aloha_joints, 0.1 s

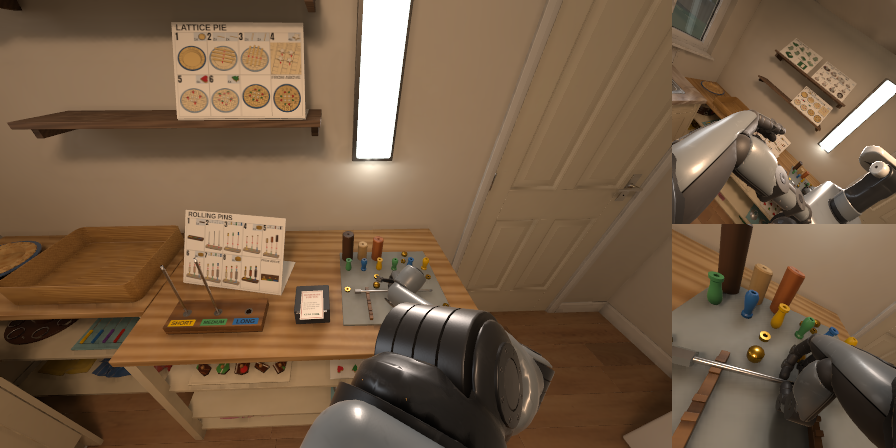R joints -34 35 23 80 19 -37 63, 198 -734 20, 14 3 -99, 21 -98 0, 0, tips 17 39 107, 25 56 109, 6 44 69, -13 40 60. L joints 16 60 68 114 -38 102 -105, 169 294 734, -27 -93 -24, -96 28 -1, 96, tips 17 13 122, 29 -106 123, 6 -107 125, -18 -107 121. Torso joints 770. Base. Head -62 34. Camera 92 -78 763, 39 -73 -56, -88 -47 0
[0.282, 1.040, 1.184, 1.991, -0.671, 1.780, -1.830, 1.00, 0.017, 0.013, 0.122, 0.029, -0.106, 0.123, 0.006, -0.107, 0.125, -0.018, -0.107, 0.121, -0.601, 0.618, 0.394, 1.400, 0.327, -0.637, 1.104, 0.00, 0.017, 0.039, 0.107, 0.025, 0.056, 0.109, 0.006, 0.044, 0.069, -0.013, 0.040, 0.060, 0.770, 0.000, 0.000, 0.000, -1.082, 0.593]

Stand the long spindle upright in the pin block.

[0.282, 1.040, 1.185, 1.991, -0.671, 1.781, -1.830, 1.00, 0.017, 0.013, 0.122, 0.029, -0.106, 0.123, 0.006, -0.107, 0.125, -0.018, -0.107, 0.121, -0.605, 0.619, 0.396, 1.407, 0.329, -0.641, 1.104, 0.00, 0.018, 0.046, 0.103, 0.024, 0.048, 0.104, 0.006, 0.044, 0.067, -0.013, 0.040, 0.058, 0.770, 0.000, 0.000, 0.000, -1.080, 0.594]
